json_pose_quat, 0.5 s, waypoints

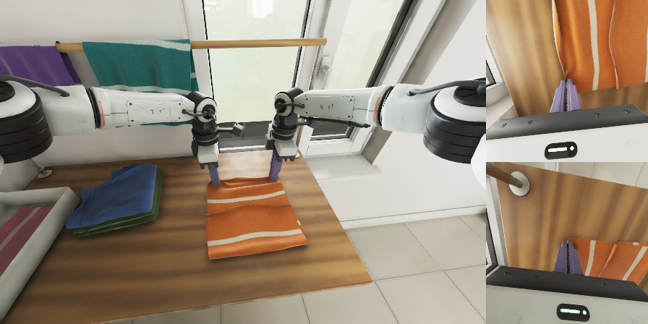R 586 -103 14, -1 5 -100, -99 -12 0, 3. L 562 89 14, 0 -4 -100, -99 -12 0, 4. Base. Head 0 42. Camera 153 0 466, 74 0 -67, 0 -100 0
{"right": {"position": [0.586, -0.103, 0.014], "rotation": [0.014, -0.749, 0.662, 0.019], "gripper": 0.003}, "left": {"position": [0.562, 0.089, 0.014], "rotation": [0.015, 0.747, -0.664, 0.016], "gripper": 0.004}, "base": [0.000, 0.000, 0.000], "head": [0.000, 0.734]}

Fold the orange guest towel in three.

{"right": {"position": [0.582, -0.107, 0.034], "rotation": [0.023, -0.749, 0.661, 0.020], "gripper": 0.000}, "left": {"position": [0.559, 0.090, 0.034], "rotation": [0.014, 0.749, -0.662, 0.025], "gripper": 0.000}, "head": [-0.002, 0.733]}
